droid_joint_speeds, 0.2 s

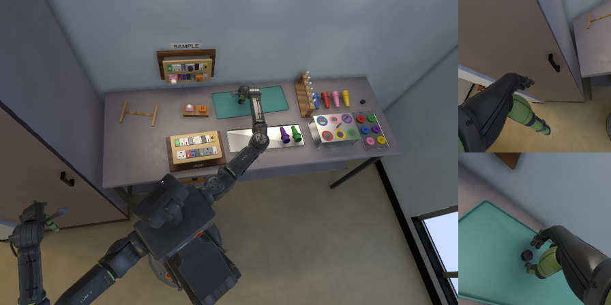R joints 87 84 -85 53 89 -54 -1, 429 -744 39, 0 0 -100, 86 -50 0, 41, tips 15 19 124, 23 74 125, 6 75 125, -10 40 66, -22 39 60. L joints 34 116 11 118 117 -84 30, 302 356 306, 0 0 -100, -100 0 0, 96, tips 15 12 123, 21 -106 124, 4 -106 125, -13 -107 122, -28 -104 102. Torso joints 330. Base. Camera -202 59 1377, 27 -35 -90, -63 -77 11

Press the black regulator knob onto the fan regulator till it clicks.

[-0.13, 0.00, -0.05, 0.01, 0.10, 0.15, 0.00, 0.58, 0.000, 0.000, 0.000, 0.000, 0.000, 0.000, 0.000, 0.000, 0.000, 0.000, 0.000, 0.000, 0.000, 0.000, 0.000, 0.00, 0.00, 0.00, 0.00, 0.00, 0.00, 0.00, 0.00, 0.000, 0.000, 0.000, 0.000, 0.000, 0.000, 0.000, 0.000, 0.000, 0.000, 0.000, 0.000, 0.000, 0.000, 0.000, 0.000, 0.000, 0.000, 0.00]
